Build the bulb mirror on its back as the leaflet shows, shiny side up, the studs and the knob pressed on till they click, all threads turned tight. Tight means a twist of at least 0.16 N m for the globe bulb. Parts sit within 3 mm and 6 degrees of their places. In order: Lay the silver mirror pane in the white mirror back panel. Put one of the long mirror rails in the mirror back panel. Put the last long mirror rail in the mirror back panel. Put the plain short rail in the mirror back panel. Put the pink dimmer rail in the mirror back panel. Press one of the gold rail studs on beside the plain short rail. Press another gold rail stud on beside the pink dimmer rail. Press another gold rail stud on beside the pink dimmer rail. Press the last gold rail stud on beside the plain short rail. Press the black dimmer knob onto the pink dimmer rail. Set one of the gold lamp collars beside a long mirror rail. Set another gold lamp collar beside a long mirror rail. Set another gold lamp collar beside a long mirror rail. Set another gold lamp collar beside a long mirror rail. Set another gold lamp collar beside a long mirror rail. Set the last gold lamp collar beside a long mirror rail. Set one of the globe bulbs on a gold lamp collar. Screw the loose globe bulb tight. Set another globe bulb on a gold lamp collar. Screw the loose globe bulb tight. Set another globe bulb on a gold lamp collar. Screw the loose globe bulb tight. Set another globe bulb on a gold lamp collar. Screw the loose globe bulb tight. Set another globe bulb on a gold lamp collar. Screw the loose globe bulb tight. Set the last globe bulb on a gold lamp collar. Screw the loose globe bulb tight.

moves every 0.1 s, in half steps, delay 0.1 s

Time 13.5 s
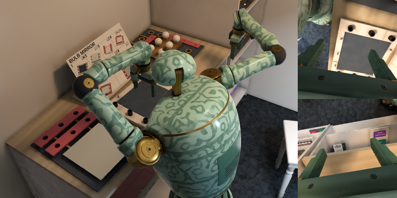C543 R602772632500600499453500412090e631728567 L483750536500600500421500561090e434694484

R382512459498430501500e489512535 L448524466
R379512458499422503500e482516549 L444526464
R379512458499416503500e475512558 L442528464
R379512458499412503500e467510568 L440528462
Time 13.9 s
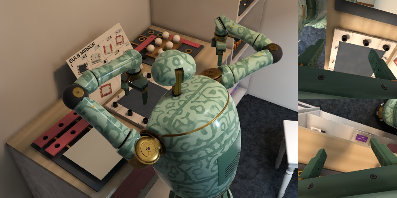C543 R577775623500600500501500400090e629730574 L473755530500600500421500561090e425699475

R379512458499406503500e455512578 L439528460
R381512457499404503500e443518586 L440528462500500500500
R384512455498402501500 L442528461
R387512453498402501500 L444528460
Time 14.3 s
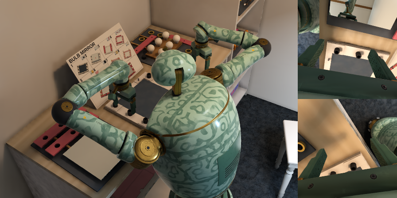C543 R552777614500600500564500423090e619733590 L460762522501600500421500561090e416706464

R390514449498400504500 L445528457
R392514445498400504500 L445528457
R399512441499402503500 L446528456
R404510438499402503500e380536557 L448528455
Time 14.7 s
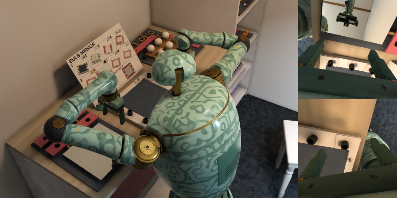C543 R529780603500600499599500486090e599741608 L448768513501600500421500561090e411714450

R407510431499402503500e374522544 L449528452
R408510428499404503500 L449528452
R410512422498402501500 L450528451
R413512418499402503500 L452528450
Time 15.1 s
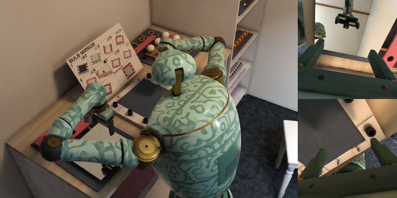C543 R509782589500600499583500555090e572748618 L437774503501600500421500561090e409722436

R415510414499404503500 L454528449
R416510409499404503500 L454526449501500502500
R415512407498408501500 L453528447
R417512406497410502500 L454528446
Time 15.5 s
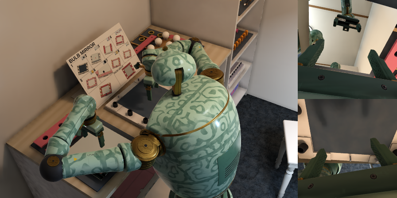C543 R490785571501600500525500597090e542747618 L426780492500600500421500561090e410730421

R417512406497414502500 L456526449500500500500
R415512407498420504500 L458524453
R415512407499426503500 L463522457
R418510407498432501500e405492425 L469518463
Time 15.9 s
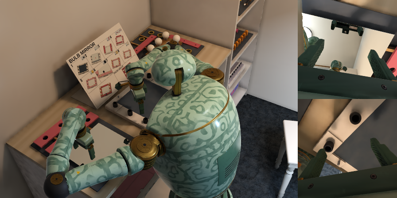C543 R472788550501600500462500593090e516744607 L417786481501600501421500561090e415736409

R426510417497446502500 L477514472
R437508431497458502500 L483510480
R452506450498470504500 L488508484
R467504466499482503500 L491504489
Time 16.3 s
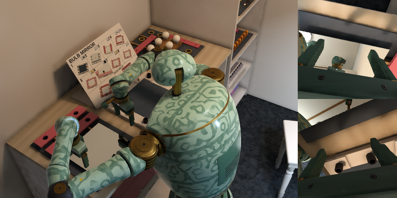C543 R457790533501600501427500568090e498742591 L411790475501600500421500561090e419738403

R481502481498492501500 L496502493
R488502489498496501500 L497502495
R494500494498498501500
hold
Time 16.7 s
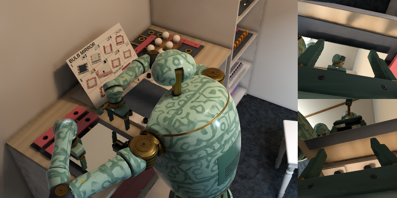C543 R452791527501600500421500561090e494741585 L410791473500600500421500561090e420739401

R500498500
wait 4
L503498501
R503498501
hold
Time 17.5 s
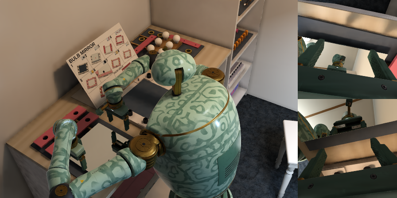C543 R452791527501600500420500561090e494741585 L410791473500600500421500561090e420739401

L500498500
hold
R499504498 L500504500
R494514499499500503500 L502516499502500499500
R493528500498500504500 L502528499
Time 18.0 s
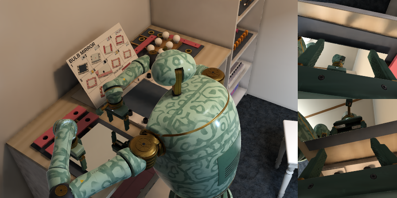C543 R451791527500600500420500561090e494741585 L410792473500600500421500561090e420739401

R493538500497498502500 L503538501503500498500
R493540497497498502500 L504540502
R495536496 L503536501
R498526497 L503526501
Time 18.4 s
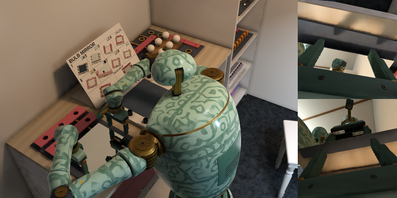C543 R450799527499600498420500560090e494747586 L410800473502600502421500561090e420741400

R501516497 L503516501
R502510499 L503510501
hold
R500500500
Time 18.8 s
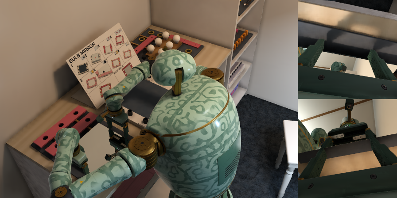C543 R449803526498600498420500560090e494749585 L411803473502600502421500561090e420742401

L500498500
hold
R499498498 L501498502
R497498495 L503498505
R495498492 L508498509
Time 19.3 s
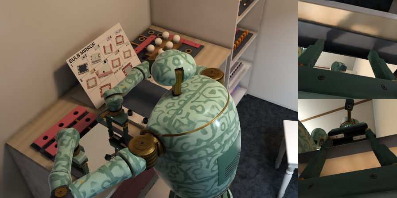C543 R449803526498600498420500560090e494749585 L411803474502600502421500561090e420742401

R494500490 L509498511
R491500486499500503500 L512498511
hold
R493500488
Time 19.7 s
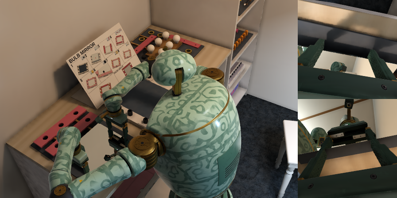C543 R449803526500600499420500560090e493749584 L411803474500600500421500561090e419742402

hold
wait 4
R493490488 L511488510
R493478488 L512476511
R496462490 L513464513
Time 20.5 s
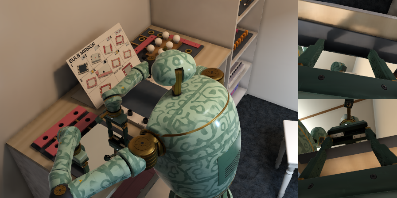C543 R449802526500600499420500560090e493748584 L410803474500600500421500561090e419742402

R500454496 L519456519
R511460514 L530462536
R524472534 L542474556
R532482551 L553486573
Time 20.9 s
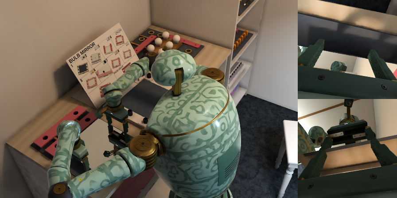C543 R451795528499600500420500560090e494743586 L412795476500600500421500561090e418740404

R537490559 L558492581
R541494562e559510560 L561494582
R544496562 L562494584
R544496562 L562496584
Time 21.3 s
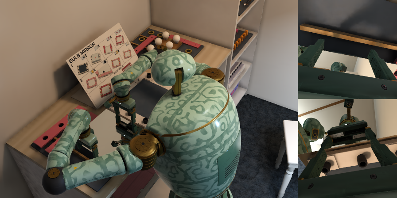C543 R460794542499600500420499560090e505743599 L421794491500600500421500561090e410738419

R542494563 L562496584
R542494563 L561496585
R542496563 L561496585
R543496560 L562496584
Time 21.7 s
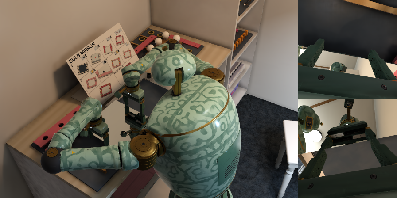C543 R470794558499600499420500560090e521742610 L431794506500600500421500561090e406736439

R544496562 L562494584
R544496562496502505500 L561494585
R544496562 L561494585
R544494562 L561494585
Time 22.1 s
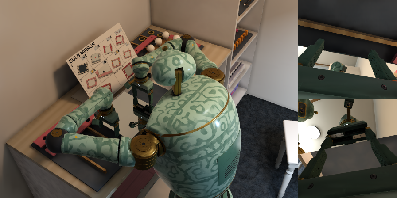C543 R480794573499600499420500560090e539741617 L442794522500600500421500561090e407734459

R542494563 L561494585507500496500
R541496562 L559494583
R544496562 L561494582
R543494560 L560494580
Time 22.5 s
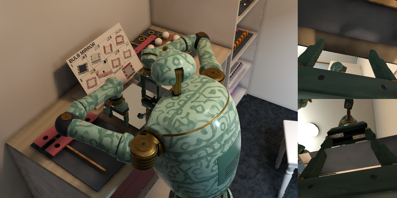C543 R491794589499600499421500561090e557740620 L452794538500600500421500562090e412732478

R542494559 L557494580
R536496553 L553496573
R530498545 L548498564
R522504531 L539504551
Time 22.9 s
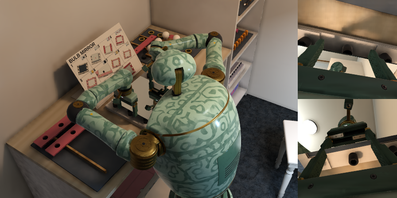C543 R500794604499600499421499561090e572740619 L462794553500600500421500562090e421732493

R514510515 L530508536
R504514502 L521510522505500497500
R497510492 L513508513
R494504490
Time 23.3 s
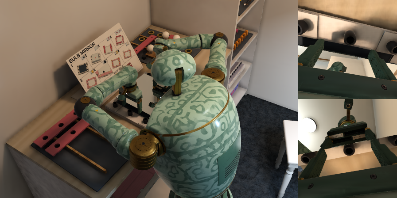C543 R504796610499600499421499561090e577741617 L466797559500600500421500562090e426734499

hold
L511494507
hold
R494496487 L511496507
R490500485 L508500505
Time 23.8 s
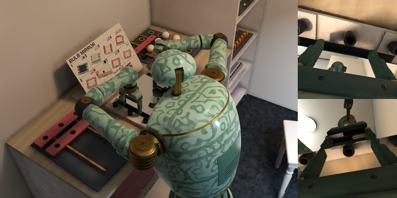C543 R504797610499600500421499561090e577742617 L466798559500600500421500562090e426735499

R488506484 L505506504
R489512486 L506512506
R491516486 L509514506
R494514487 L511512507
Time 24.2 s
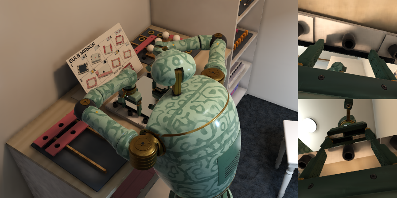C543 R504800610499600500421499561090e576742618 L465801559500600500422500562090e425736499

R494508487 L511506507
hold
L510496508
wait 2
R493500488 L511498507505498497500
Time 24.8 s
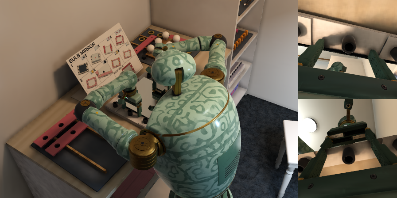C543 R504802610499600500421499561090e576743618 L465803559500600500422500562090e425738499

R493502488497498502500 L511502507
R493502488 L511502507
R493500488 L511500507505498497500
R494498487
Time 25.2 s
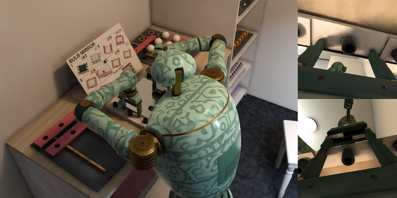C543 R503803610499600500421499561090e576743618 L465804559500600500421500562090e425739499

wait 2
R495498489 L510498505
R496498490 L509498504
R497498492 L508498502
R498498494 L507498500
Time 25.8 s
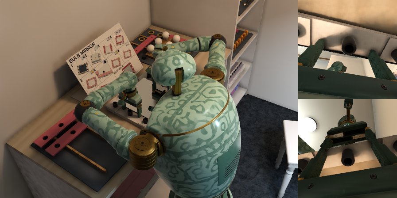C543 R503803610499600500420499561090e576744618 L465804559501600500421500562090e425739499

R500498496 L506498498
R501496497 L503498498
R503496501 L501496497
R504494502 L498496494
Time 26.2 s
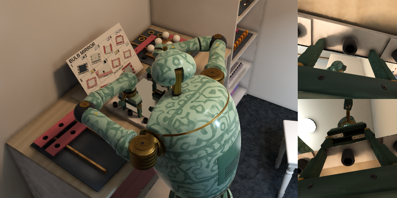C543 R503803610498600499420499560090e576744618 L465804558501600502421500561090e424739498

R504496502498500501500 L497496495
hold
hold
hold
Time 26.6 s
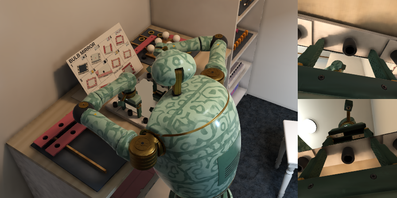C543 R504803610498600498420500560090e577743617 L465803558502600502421500561090e424739497

R503482501 L502482499500500500482
R510466501 L496462498
R539458509500504500500 L471450492
R573460518500508500500 L439450486
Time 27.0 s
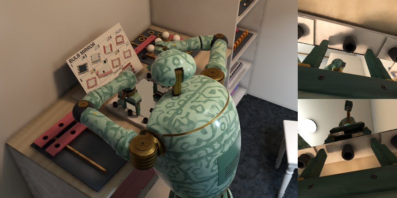C543 R505799611498600498420499560090e578742617 L464800558502600502421500561072e423736497

R597464526501514497500 L406462479498500501500
R611470529501516497500 L390474475
R615472532501520497500 L380482474497500502500
R617472532501522497500 L379482472
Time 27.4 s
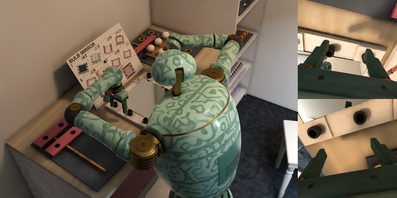C543 R523792616498600498426500567090e596741610 L447792554501600502421500561072e417733486

R617472532501522497500 L380482474
R616470531501522497500e571512436 L380482474
R617470532501522497500e561508436 L377482474
R612472531501520497500e553498438 L380482474
